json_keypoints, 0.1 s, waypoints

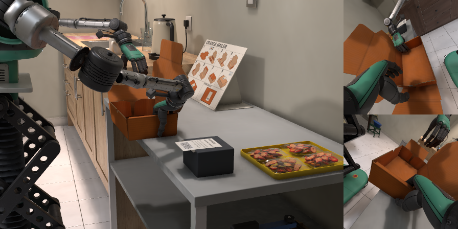R 477 -99 792, -11 11 -99, -9 99 12, 10, tips 15 35 124, 21 57 126, 4 62 125, -13 56 122, -27 55 109. L 449 170 935, -1 3 -100, -36 93 4, 58, tips 15 -10 124, 21 -83 125, 4 -83 125, -12 -83 121, -27 -86 109. Base. Camera 35 -1487 1249, 32 91 -26, 94 -33 0
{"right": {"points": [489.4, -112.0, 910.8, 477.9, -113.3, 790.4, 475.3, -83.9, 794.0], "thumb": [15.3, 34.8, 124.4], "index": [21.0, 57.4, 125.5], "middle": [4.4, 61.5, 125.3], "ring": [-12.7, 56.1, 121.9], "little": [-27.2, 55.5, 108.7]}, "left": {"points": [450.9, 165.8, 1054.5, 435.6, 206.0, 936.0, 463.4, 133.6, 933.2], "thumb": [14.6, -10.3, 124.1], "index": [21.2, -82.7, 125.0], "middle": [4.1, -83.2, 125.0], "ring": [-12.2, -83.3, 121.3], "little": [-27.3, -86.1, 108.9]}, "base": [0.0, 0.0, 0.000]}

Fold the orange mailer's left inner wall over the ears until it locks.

{"right": {"points": [489.7, -110.8, 910.6, 477.6, -108.0, 790.9, 475.8, -88.2, 793.2], "thumb": [16.8, 53.3, 118.1], "index": [20.5, 48.8, 122.7], "middle": [4.4, 57.1, 123.8], "ring": [-12.2, 53.7, 121.0], "little": [-27.3, 55.6, 108.7]}, "left": {"points": [450.2, 165.7, 1055.2, 434.9, 205.9, 936.6, 462.6, 133.4, 933.9], "thumb": [14.7, -10.4, 124.2], "index": [21.2, -82.9, 125.0], "middle": [4.2, -83.0, 124.7], "ring": [-12.2, -83.5, 121.3], "little": [-27.2, -86.1, 108.8]}, "base": [0.1, 0.1, 0.000]}
